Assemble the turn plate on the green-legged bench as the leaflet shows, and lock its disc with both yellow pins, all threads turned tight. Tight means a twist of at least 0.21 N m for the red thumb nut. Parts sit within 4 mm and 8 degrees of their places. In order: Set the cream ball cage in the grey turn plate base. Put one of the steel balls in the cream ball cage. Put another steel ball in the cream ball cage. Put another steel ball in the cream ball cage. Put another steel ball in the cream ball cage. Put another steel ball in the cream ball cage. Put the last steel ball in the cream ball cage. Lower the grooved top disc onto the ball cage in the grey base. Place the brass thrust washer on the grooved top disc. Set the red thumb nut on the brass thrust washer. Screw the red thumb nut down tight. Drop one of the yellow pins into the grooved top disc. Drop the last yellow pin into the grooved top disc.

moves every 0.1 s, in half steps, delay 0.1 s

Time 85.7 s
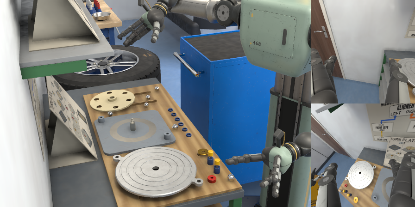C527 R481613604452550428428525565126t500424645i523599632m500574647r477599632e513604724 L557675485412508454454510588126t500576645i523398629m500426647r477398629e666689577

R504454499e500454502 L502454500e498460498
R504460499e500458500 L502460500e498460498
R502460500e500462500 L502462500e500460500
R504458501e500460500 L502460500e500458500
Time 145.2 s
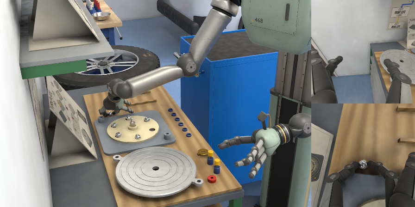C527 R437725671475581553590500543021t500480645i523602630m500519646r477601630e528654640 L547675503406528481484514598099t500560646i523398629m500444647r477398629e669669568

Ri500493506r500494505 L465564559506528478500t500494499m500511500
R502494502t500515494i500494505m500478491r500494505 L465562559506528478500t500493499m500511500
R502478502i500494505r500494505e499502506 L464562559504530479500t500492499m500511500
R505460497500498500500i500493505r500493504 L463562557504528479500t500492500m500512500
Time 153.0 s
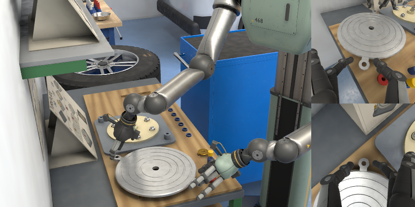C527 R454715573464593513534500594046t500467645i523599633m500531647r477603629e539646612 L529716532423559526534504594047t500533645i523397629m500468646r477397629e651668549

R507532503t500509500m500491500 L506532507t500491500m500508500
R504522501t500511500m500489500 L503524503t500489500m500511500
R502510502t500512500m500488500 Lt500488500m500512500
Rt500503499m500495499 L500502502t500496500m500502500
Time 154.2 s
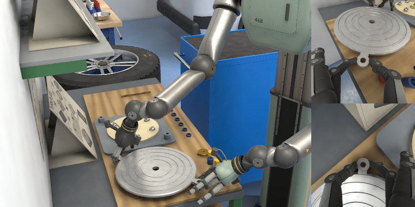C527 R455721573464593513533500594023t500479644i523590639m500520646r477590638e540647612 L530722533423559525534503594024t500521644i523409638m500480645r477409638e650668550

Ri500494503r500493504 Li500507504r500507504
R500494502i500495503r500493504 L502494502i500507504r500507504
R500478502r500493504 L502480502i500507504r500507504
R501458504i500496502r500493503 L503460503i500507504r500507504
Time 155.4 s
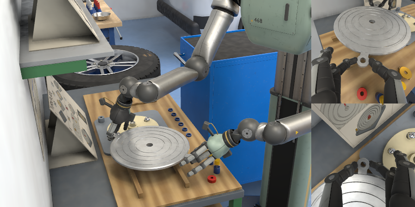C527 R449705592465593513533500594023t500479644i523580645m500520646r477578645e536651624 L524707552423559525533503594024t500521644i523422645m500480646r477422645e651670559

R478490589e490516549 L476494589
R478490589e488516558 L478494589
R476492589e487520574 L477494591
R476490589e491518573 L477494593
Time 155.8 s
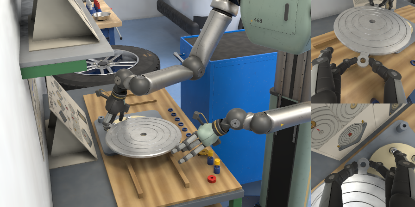C527 R442706614465593513533500594023t500479644i523579645m500520646r477578645e533657641 L517707574423559525534503594024t500521644i523422645m500480646r477422645e648671573

R480490588e501512551 L476496589
R480490588e505510534 L477496591
R480492588e505508525 L477494591
R480492586e504506520 L476492589
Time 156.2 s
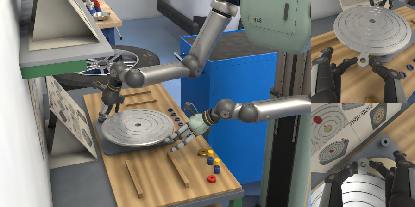C527 R436706634465593513533500594023t500479644i523579645m500520646r477578645e534660651 L511708594424559525534503594024t500521644i523422645m500480646r477422645e645670582

R481492584e501504516 L476490587e469496517
R482490579e499502513 L477492585e467498499
R489490562e495500507 L484494567e467498489
R494490540e495498503 L489492545e472498484
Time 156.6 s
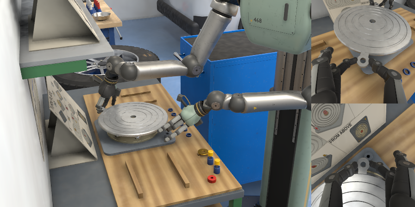C527 R431706650465593513534500594023t500479644i523579645m500520646r477578645e534660653 L506708610424559525534504594024t500521644i523422645m500480646r477422645e641669584

R501490516e496498501 L496490521e479500488
R507490503e498500500 Le487500495
Re500500498
R507490496
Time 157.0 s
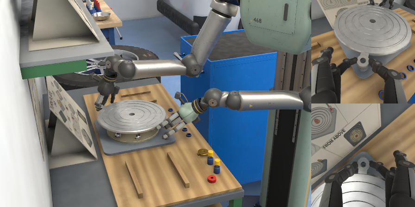C527 R430706654465593513533500594023t500479644i523579645m500520646r477578645e534660654 L505708613424560525534504594024t500521644i523422645m500480646r477422645e639669582

hold
hold
R507510492 L505506503500500502500
R506530491500498500500 L507522505500498502500
R508534490 L507528505
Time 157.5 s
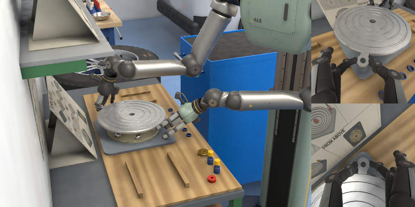C527 R430709654465593513533499594023t500479644i523579645m500520646r477578645e535660652 L505710614423559524533504594024t500521644i523422645m500480646r477422645e639669582

R507526492 L502524502
R507518494t500527487i500499500m500456472 L502518500
R509514494 L504514499
R509504494500500502500 L502502502
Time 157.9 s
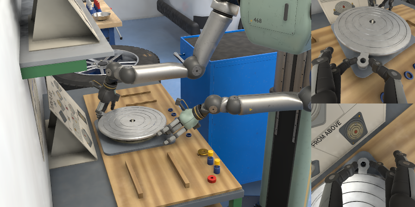C527 R430716654465593513532499595023t500479644i523579645m500520646r477578645e536660648 L505717614423559524532504595024t500521644i523422645m500480646r477422645e638669582

hold
hold
hold
hold
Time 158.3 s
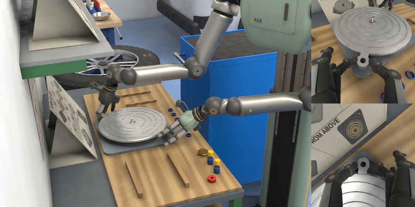C527 R430717654464592513532499595023t500479644i523578645m500520646r477578645e536661648 L505717614423559524532504595024t500521644i523422645m500480646r477422645e638669583

hold
hold
hold
R507502496t500514495m500475490 L500500500t500485494m500524490
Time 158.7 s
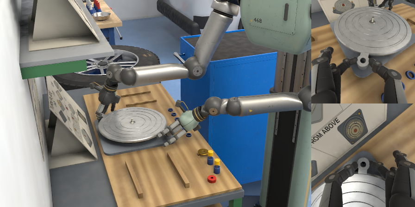C527 R430717654464592513532499595023t500479644i523578645m500520646r477578645e536661648 L505717614423559524532504595024t500521644i523422645m500480646r477422645e638669583

Rt500501500m500499500 Lt500499500m500501500
Rt500499500m500501500 Lt500501500m500500501
R507502494 L502500500m500500499
Rt500499499m500499499 Lt500501500m500501500
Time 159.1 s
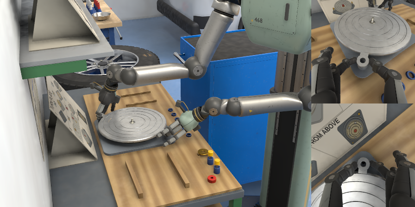C527 R430717654464592513532499595028t500478644i523578645m500523647r477578645e536660647 L505717615422558524532504595028t500523644i523422645m500477647r477422645e637669583

Rt500499500i500502499m500500499r500502499 Lt500501500m500500499
Rt500495500i500503499m500504500r500503499 Lt500505500i500498499m500496500r500498499
R504496499t500489501i500513493m500509500r500514493 L506498499t500509500i500487493m500493500r500487493
R506478499t500486501i500516491m500513500r500517491 L505480497t500509500i500486492m500493500r500486492
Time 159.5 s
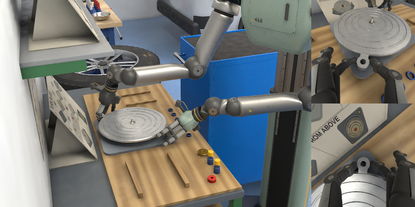C527 R430718653464592513532499595030t500476644i523580644m500524646r477579644e536660647 L505718615423559524533504594030t500524645i523422645m500476646r477422645e637669582

R511458496500496500500t500486501m500512500r500516490 L507458492500498500500t500505500i500486492r500486492
R539452479500488500500t500488500i500511492m500510500r500512491e522516534 L520446469502490500500i500489492m500498500r500489492e525504493
R568456463500478500500i500506495r500505496 L535444441502484500500i500490492r500490492
R588468451502472498500r500503497 L548452418500480500500i500492493r500492493
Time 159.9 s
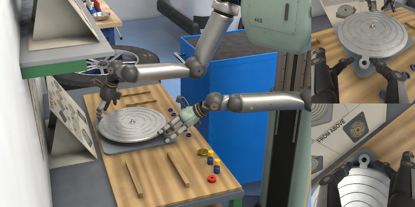C527 R435710650464593510526499596059t500461645i523597634m500538647r477596635e542664654 L507709610422559521528503596044t500532645i523405635m500470646r477405635e643670581

R593480445502470498500i500504497r500504497 L552464409500476500500i500494495r500494495
R594490443502470498500r500505496 L551474405500474500500
R593496445500470498500 L548480408500476500500e551500481
R593498445500468498500i500503497 L549484406500476500500e551498479
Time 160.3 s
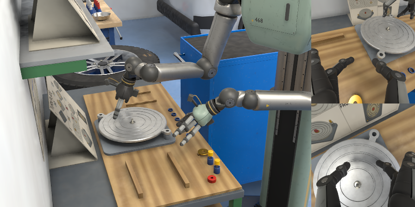C527 R455706638463593503505498600064t500458645i523600632m500540647r477601630e554668665 L518702590420559507511503599044t500532645i523397629m500470646r477397629e656670578

R594498443500468498500 L553484403500474502500e550496483
R594498443502470498500i500502498 L553484403500474502500e547494488
R593500445502470498500r500502498 L551484405500474500500e541494489
R593500445500470498500 L550486408502474500500e538492488
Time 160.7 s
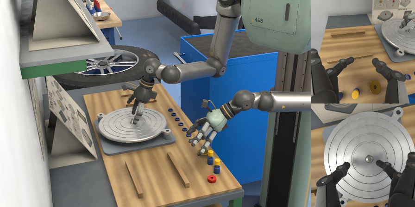C527 R475707626464593496482498598064t500458645i523602630m500540647r477601631e563669674 L528699568419559493492502600044t500532645i523397629m500470646r477397629e666669575

R592500443500468498500 L549486406502474500500
R592498443500468498500 L551486405500476500500
R594498443500468498500 L551484403500474500500
R595498445500470498500 L551484405500474500500
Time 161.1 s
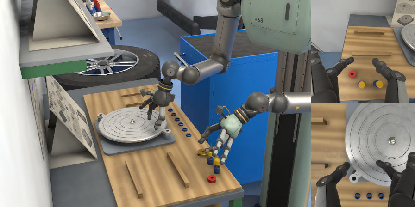C527 R492707615467594488462498592064t500458645i523602629m500540647r477601631e567668680 L538696550422559480476501597044t500532645i523397629m500470646r477397629e672668573

R591498446500470498500 L550484408500476500500e525494482
R590502444500468498500 L551486405500474500500e522494481
R590504444500470498500 L549486406500474500500e519494484
R594506443500470498500 L551484403500474500500
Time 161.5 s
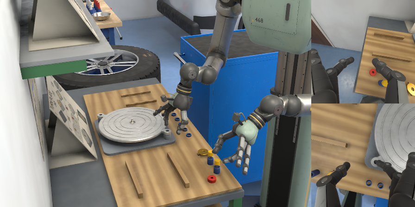C527 R512707603471594482442498581064t500458645i523602629m500540647r477601631e564666687 L548693529427559466458501591044t500532645i523397629m500470646r477397629e678666570

R592512443500470498500 L551484403500474500500
R585526447500472498500 L548486408500476500500
R572536456500476498500 L544486417500478500500
R549542473500482498500 L537488433500482500500e504498483
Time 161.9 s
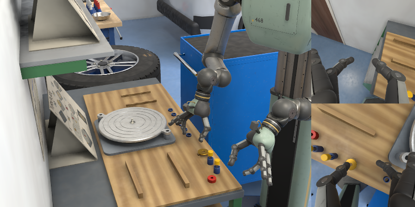C527 R532711591476594476426498567064t500458645i523602629m500540647r477601631e560666686 L559690508435560453442500581044t500532645i523397629m500470646r477397629e681665567

R522536489 L525492456500488500500e503498485
R510522500500498500500 L513494477500492500500e500500492
R502508502 Le498500498
hold
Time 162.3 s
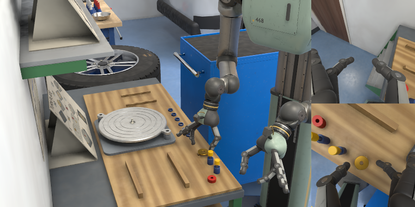C527 R539718587479594475420499560064t500458645i523602629m500540647r477601631e575668682 L565689497440560447434500575044t500532645i523397629m500470646r477397629e682665564

R498498502
hold
hold
hold
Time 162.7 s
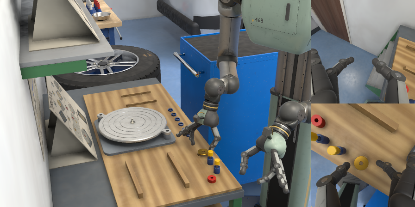C527 R539719587479594475420499560064t500458645i523602629m500540647r477601631e575668682 L565689497440560447434500575044t500532645i523397629m500470646r477397629e681665564

hold
hold
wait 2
R500500500
hold
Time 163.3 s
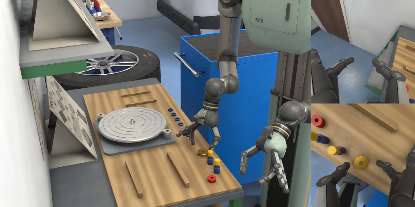C527 R538719587479594475420499560064t500458645i523602629m500540647r477601631e576668682 L565689497440560447434500575044t500532645i523397629m500470646r477397629e681665564

R500498502
R500498502
hold
R504506501t500504500m500496500r500502498
R510520500t500507500m500493500
R512528499t500510500m500490500
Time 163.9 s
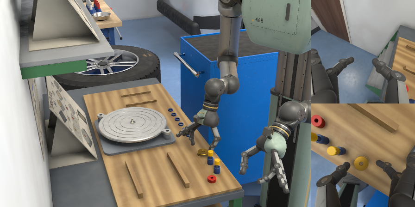C527 R539720587479594475420499560062t500459645i523602629m500539647r477601631e579668682 L565689497440560447434500575044t500532645i523397629m500470646r477397629e681665564

R509524502t500512500m500489500r500502498
R504514501t500512500m500488500
R500508502t500512500m500488500
Rm500493500
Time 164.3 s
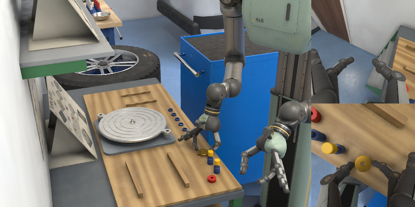C527 R540724586479594475420498560039t500470645i523602629m500527647r477600631e585668681 L565689497440560447434500575044t500532645i523397629m500470646r477397629e681665564

Rt500503499i500499501m500493498r500501499
Rt500507497i500494505m500485494r500498501
Rt500511496m500479492r500495504
Ri500494505m500481493r500494505
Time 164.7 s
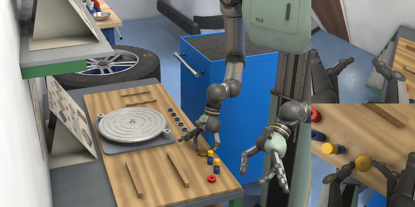C527 R540724586479594475420499560037t500471645i523601630m500526647r477599633e585668681 L565689497440560447434500575044t500532645i523397629m500470646r477397629e681665564

Rt500514496i500494505m500481494r500495504
Ri500493505r500496502
Ri500493505r500497502
R498488502i500493504
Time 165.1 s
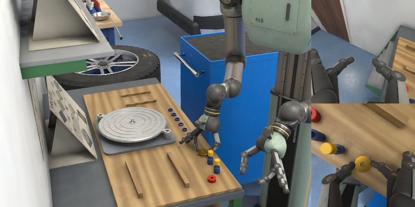C527 R540724586479594475420499560036t500472645i523592637m500525646r477590639e585668681 L565689497440560447434500575044t500532645i523397629m500470646r477397629e681665564

R497470503i500493504r500495503
R482456512500504500500i500494504r500496502
R457452530500510500500i500493504
R436454544500512500500r500497502
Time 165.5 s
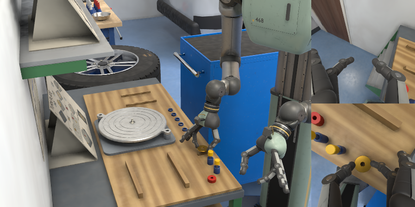C527 R537718588478594475422498562036t500472645i523585642m500525646r477586642e574668684 L565689497440560447434500575044t500532645i523397629m500470646r477397629e681665564

R425462551500514500500i500498501r500496502
R421470554500516500500i500499500
R418476554500518500500
R418480554500518500500i500499500r500498501
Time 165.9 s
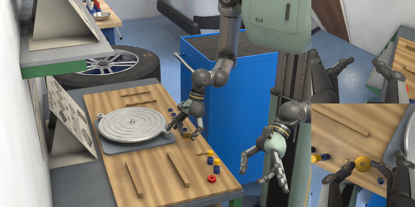C527 R520710599476594477429499570036t500472645i523581644m500525646r477582644e578668683 L565689497440560447434500575044t500532645i523397629m500470646r477397629e681665564

R416482557500518500500i500497501r500498501
R416484555500518500500
R414482557500518502500
R414482557500518502500
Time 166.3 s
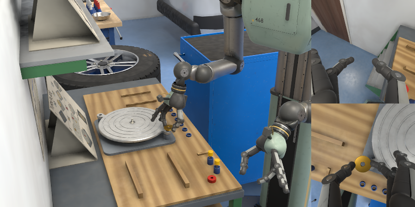C527 R502707611474594480439500579036t500472645i523578645m500525646r477580644e581670674 L565689497440560447434500575044t500532645i523397629m500470646r477397629e681665564

R416484555500516502500
R418488554500516500500
R418490554502518500500
R420496554502518502500
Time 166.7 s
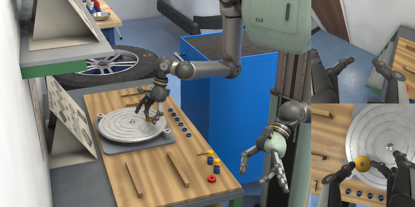C527 R483704623472595484449500586036t500472645i523578645m500525646r477580645e573671666 L565689497440560447434500575044t500532645i523397629m500470646r477397629e681665564

R421504554500516502500
R437516542500512500500
R464524524500508500500
R486522511
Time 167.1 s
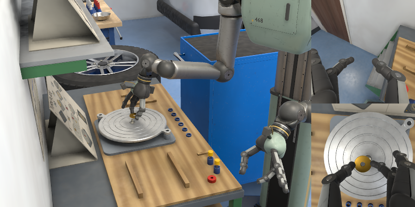C527 R468706632470595487459499591036t500472645i523578645m500525646r477580645e566670656 L565689497440560447434500575044t500532645i523397629m500470646r477397629e681665564

R498510502500502502500
hold
R502498502
hold
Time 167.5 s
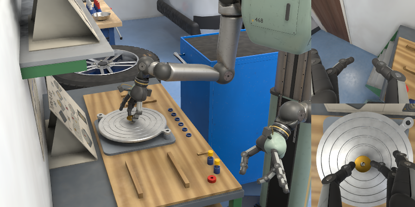C527 R467709633470594488460499592036t500472645i523578645m500525646r477580645e567670654 L565689497440560447434500575044t500532645i523397629m500470646r477397629e681665564

hold
hold
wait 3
R504498501
hold
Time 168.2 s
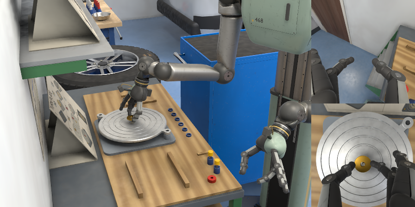C527 R467709633469594488460499592036t500472645i523578645m500525646r477580645e567670654 L565689497440560447434500575044t500532645i523397629m500470646r477397629e681665564

hold
R500498500
hold
R503504503
R506508507
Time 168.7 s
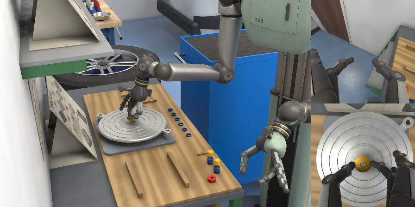C527 R467709633469594488460499592036t500472645i523578645m500525646r477580645e567670654 L565689497440560447434500575044t500532645i523397629m500470646r477397629e681665564

R506510507
R503510503
R502508500
hold
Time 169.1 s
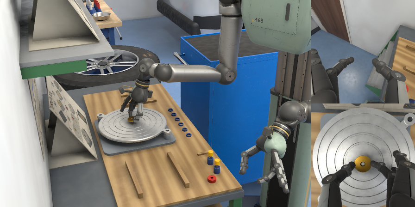C527 R467711634470594488460499592036t500472644i523578645m500525646r477580645e569670651 L565689497440560447434500575044t500532645i523397629m500470646r477397629e681665564

hold
hold
hold
R500498502t500507499m500490498
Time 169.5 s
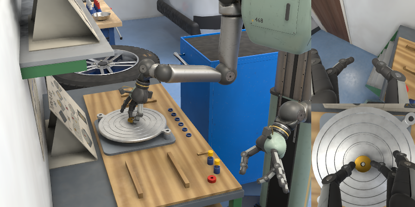C527 R467712634469594488460499592036t500472644i523578645m500525646r477580645e569670651 L565689497440560447434500575044t500532645i523397629m500470646r477397629e681665564

R500500502t500500499m500499500
Rt500499500m500501500
hold
Rt500499500m500500499
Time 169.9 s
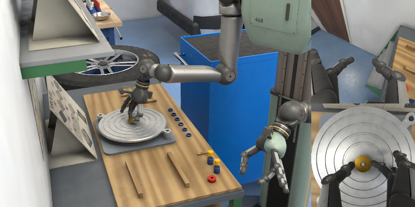C527 R467712634470594488460499592039t500470644i523578645m500527647r477580645e569670651 L565689497440560447434500575044t500532645i523397629m500470646r477397629e681665564

Rt500498500i500502499m500501500r500501499
Rt500494500i500512494m500506500r500512493
R502494502t500494500i500514492m500508500r500516490
R502478500i500514492m500507500r500516490
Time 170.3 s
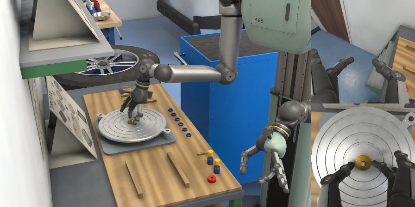C527 R467712634469594488460499592044t500468644i523584642m500529646r477585642e569670651 L565689497440560447434500575044t500532645i523397629m500470646r477397629e681665564

R507462492500498500500i500513491r500513491
R528458467500494500500i500511492r500509493
R551464442500490500500i500508493
R566478425500486498500
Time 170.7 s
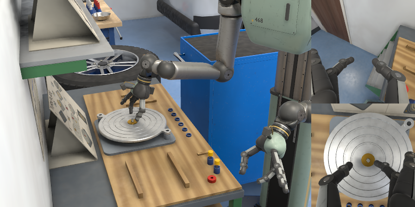C527 R471704629470594487457499591052t500465644i523599632m500535646r477601631e567670660 L565689497440560447434500575044t500532645i523397629m500470646r477397629e681665564

R570490417500484498500
R571498413500484500500r500501499
R570502416500486500500i500501499
R570506416500486498500
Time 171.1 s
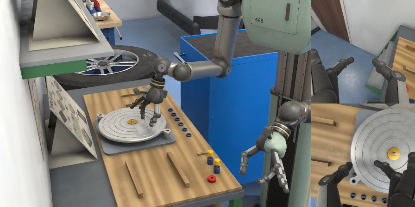C527 R488703609472595484447498585053t500464644i523602629m500535646r477602629e565669672 L565689497440560447434500575044t500532645i523397629m500470646r477397629e681665564

R568506416500484498500
R568506416500484498500
R568506418500486498500
R568506418500486498500
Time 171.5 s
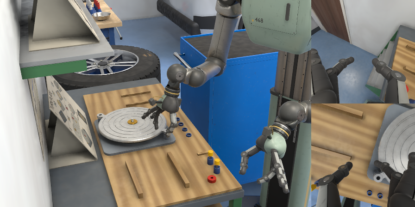C527 R501705593474595482439498579053t500464644i523602629m500535646r477603629e561669673 L565689497440560447434500575044t500532645i523397629m500470646r477397629e681665564

R570506416500484498500
R570506416498484498500
R568506418498486498500
R572506415500486498500
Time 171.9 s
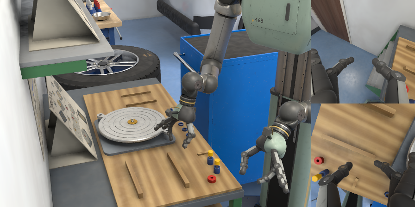C527 R518707572478595479429499571053t500464644i523602629m500535646r477603629e555668664 L565689497440560447434500575044t500532645i523397629m500470646r477397629e681665564

R570508417500486500500
R570512417500484498500
R570516417500484498500
R566522425500486498500
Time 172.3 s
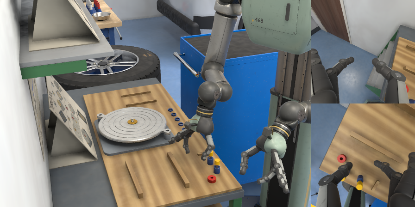C527 R533710554480596478422498563053t500464644i523602629m500535646r477603629e556668650 L565689497440560447434500575044t500532645i523397629m500470646r477397629e681665564

R559530432500488498500
R541536454500492498500
R522534479498496500500
R507522496498498500500
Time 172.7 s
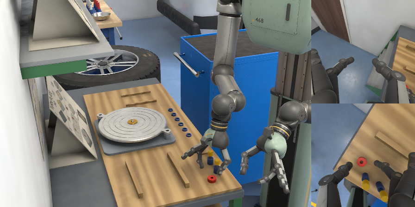C527 R542717542482596477418499558053t500464644i523602629m500535646r477603629e565668641 L565689497440560447434500575044t500532645i523397629m500470646r477397629e681665564

hold
hold
hold
hold
hold
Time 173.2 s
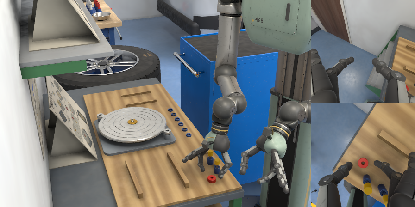C527 R542718542482596476418499557053t500464644i523602629m500535646r477603629e567668641 L565689497440560447434500575044t500532645i523397629m500470646r477397629e681665564

hold
R499498504
hold
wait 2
R503512505500514500500t500503500m500497500
